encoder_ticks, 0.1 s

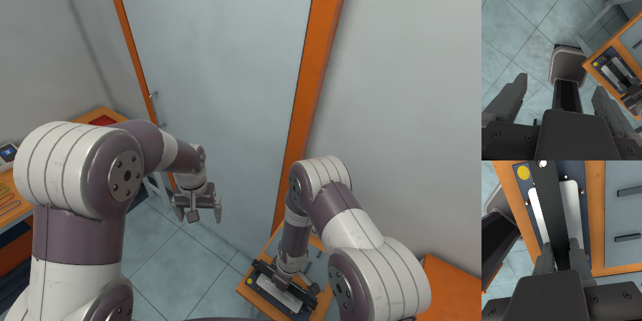R joints -16 35 40 110 4 -6 -45, 312 -118 85, 0 -1 -100, 84 -54 0, 23. L joints -9 8 20 110 0 42 9, 390 138 326, 0 0 -100, 0 -100 0, 94. Torso joints 875. Base. Camera 25 4 902, 72 4 -69, 5 -100 0
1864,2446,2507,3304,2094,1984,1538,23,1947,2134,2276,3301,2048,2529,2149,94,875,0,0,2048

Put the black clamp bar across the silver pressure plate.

1865,2451,2508,3301,2093,1983,1538,14,1947,2134,2276,3300,2048,2530,2149,94,875,0,0,2048
